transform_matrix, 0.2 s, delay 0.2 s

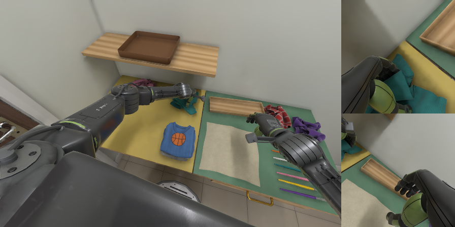R 460 -204 190, 26 4 -96, 95 16 26, 48, tips 15 15 124, 21 78 126, 4 78 125, -13 79 122, -28 81 110. L 657 96 33, 7 0 -100, -99 10 -7, 72, tips 15 -3 124, 21 -90 126, 4 -90 125, -13 -90 122, -27 -92 108. Base. Head 20 55. Camera 92 24 677, 54 20 -82, 34 -94 0
right matrix: -0.169 0.951 0.261 0.460 0.986 0.163 0.041 -0.204 -0.003 0.264 -0.964 0.190; gripper: 0.048; thumb: 0.015 0.015 0.124; index: 0.021 0.078 0.126; middle: 0.004 0.078 0.125; ring: -0.013 0.079 0.122; little: -0.028 0.081 0.110
left matrix: -0.096 -0.993 0.067 0.657 -0.995 0.096 -0.003 0.096 -0.003 -0.066 -0.998 0.033; gripper: 0.072; thumb: 0.015 -0.003 0.124; index: 0.021 -0.090 0.126; middle: 0.004 -0.090 0.125; ring: -0.013 -0.090 0.122; little: -0.027 -0.092 0.108
base: 0.000 0.000 0.000
head: 0.351 0.953

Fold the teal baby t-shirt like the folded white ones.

right matrix: -0.168 0.951 0.261 0.460 0.986 0.164 0.041 -0.204 -0.004 0.264 -0.965 0.190
left matrix: -0.096 -0.993 0.066 0.655 -0.995 0.096 -0.003 0.096 -0.003 -0.066 -0.998 0.032; gripper: 0.055; thumb: 0.015 -0.013 0.124; index: 0.021 -0.083 0.126; middle: 0.004 -0.081 0.125; ring: -0.013 -0.081 0.122; little: -0.027 -0.086 0.109
